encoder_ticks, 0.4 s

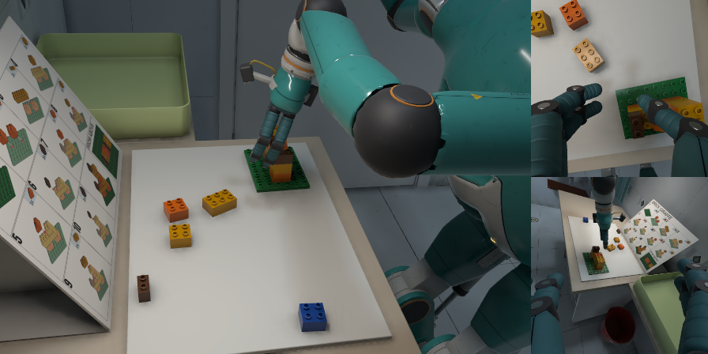R joints -5 60 87 121 -43 88 -145, 291 -392 303, 56 73 -38, 81 -40 42, 126, tips 0 -75 146, 12 74 147, -12 74 147. L joints 121 30 -72 103 -103 92 -9, 466 -86 94, 31 -5 -95, -30 -95 -4, 41, tips 0 30 145, 12 -28 146, -12 -28 146. Torso joints 357. Base. Camera 695 657 586, -25 -78 -58, -96 26 6
1995,2731,3037,3420,1556,3053,402,126,0,-75,146,12,74,147,-12,74,147,3424,2387,1224,3222,871,3095,1947,41,0,30,145,12,-28,146,-12,-28,146,357,0,0,2048

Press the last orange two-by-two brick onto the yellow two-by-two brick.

1995,2731,3037,3420,1556,3053,402,126,0,-75,146,12,74,147,-12,74,147,3366,2474,1246,3135,908,2960,1451,42,0,31,145,12,-29,147,-12,-29,147,357,0,0,2048
